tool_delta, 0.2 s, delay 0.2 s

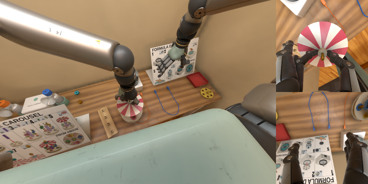R 200 400 407, 0 100 0, -96 0 -27, 126, tips 0 -75 145, 23 74 147, 0 74 147, -23 74 147. L -49 482 228, -1 100 1, 87 2 -50, 20, tips 0 21 145, 23 -82 144, 0 -16 146, -23 -77 145. Base. Camera 667, 0 86 52, 100 0 0

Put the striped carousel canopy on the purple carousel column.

R500500500500500500500 L501499500500500500504t500502500i500500500m500498500r500500500 B500500500
